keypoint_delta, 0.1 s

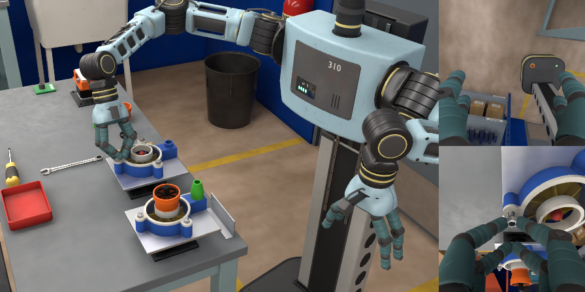R -227 708 1053, 22 91 -34, 86 -1 52, 7, tips 18 -12 131, 19 12 132, -19 6 130, -19 -6 130. L 280 637 691, 0 100 0, -64 0 77, 112, tips 19 66 131, 19 -66 131, -19 -66 131, -19 66 131. Base. Camera 1682, 2 54 84, 100 -3 0

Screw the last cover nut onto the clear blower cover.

R500506500505499504493499496t500511495i500481491m500487494r500512494 L500500500500500500500500500 B500500500
